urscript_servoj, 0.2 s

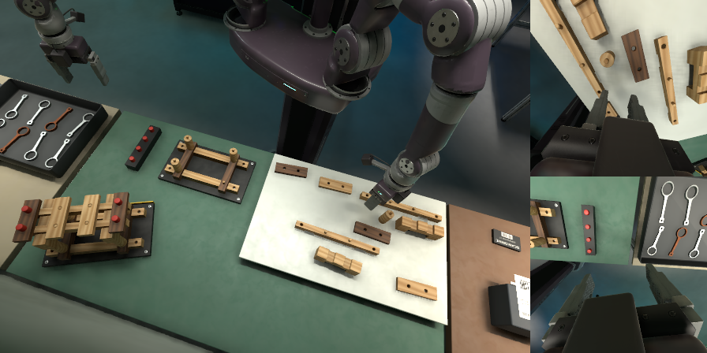R joints 25 53 -8 85 0 50 -64, 510 -396 225, 0 0 -100, 64 -77 0, 94. L joints 67 5 70 90 4 15 10, 174 443 99, 2 -1 -100, 99 -16 2, 38. Torso joints 878. Base. Camera 650 388 819, -38 -28 -88, -67 74 5
servoj([0.4312, 0.9263, -0.1416, 1.4765, -0.0014, 0.8803, -1.1236]) # right
rq_move(0) # right
servoj([1.1671, 0.0903, 1.2273, 1.5678, 0.0713, 0.2582, 0.1760]) # left
rq_move(152) # left
set_torso([0.878])
set_base([0.000, 0.000, 0.0000])

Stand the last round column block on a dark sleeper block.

servoj([0.4310, 0.9279, -0.1418, 1.4746, -0.0019, 0.8806, -1.1229]) # right
servoj([1.2443, 0.1997, 1.1770, 1.4569, -0.0063, 0.3058, 0.2174]) # left
set_base([0.000, 0.000, -0.0005])
